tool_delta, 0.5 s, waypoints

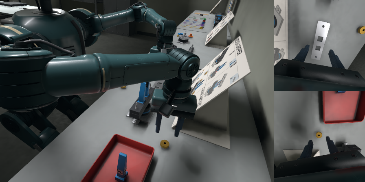R 115 357 359, 1 100 0, -98 1 22, 44. L 135 357 725, 0 100 -1, -92 0 38, 66. Base. Camera 428, 4 54 84, 100 -7 0

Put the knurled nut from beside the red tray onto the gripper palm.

R501497556 L499498559501499500500
